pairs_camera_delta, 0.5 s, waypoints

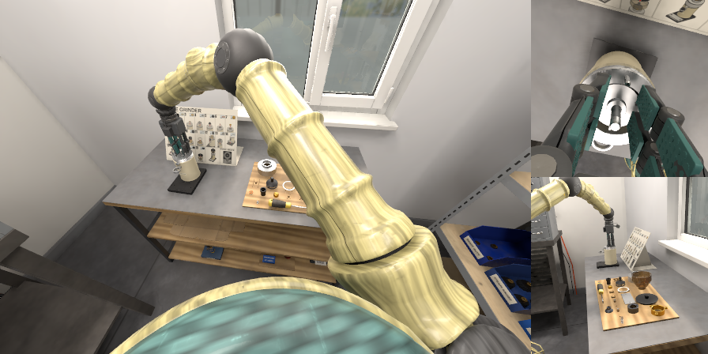R -391 -134 830, 0 71 71, 98 13 -13, 30. Camera 665, 0 -71 -70

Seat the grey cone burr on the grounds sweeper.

position x=+43 y=-26 z=-44 rotation rx=+0.1 ry=-0.2 rz=-0.1 grip=-1
